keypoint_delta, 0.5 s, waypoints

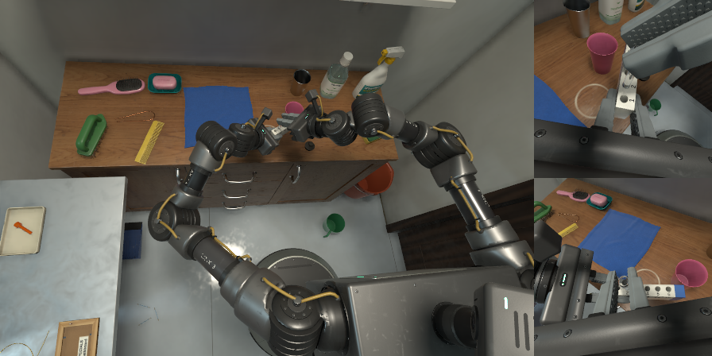R 166 746 460, -56 67 48, 65 0 76, 15. L 157 827 450, 61 63 47, 61 0 -79, 20. Camera 952, 14 93 33, 99 -15 0

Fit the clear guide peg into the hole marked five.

R521489516510499513491499490 L500500500488499515512499484
